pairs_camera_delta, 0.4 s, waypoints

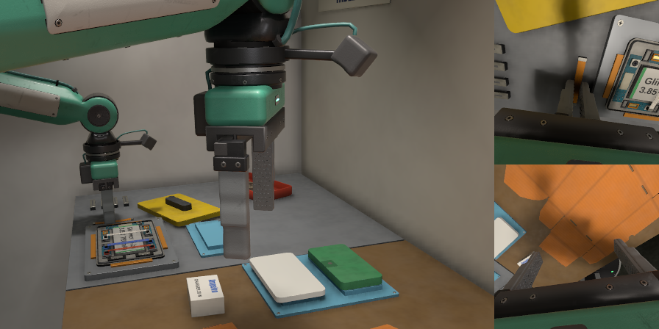R 4 48 469, 3 97 24, -21 24 -95, 110. L -272 105 1028, 3 97 24, 28 22 -93, 10. Base. Camera 353, -3 -97 -24

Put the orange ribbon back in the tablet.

R: position x=+0 y=+0 z=+0 rotation rx=+0.0 ry=+0.0 rz=-0.1 | L: position x=+0 y=-5 z=-1 rotation rx=+0.1 ry=-0.4 rz=-0.2 grip=-2 | base forward=+0 left=+0 turn_left=+0.0
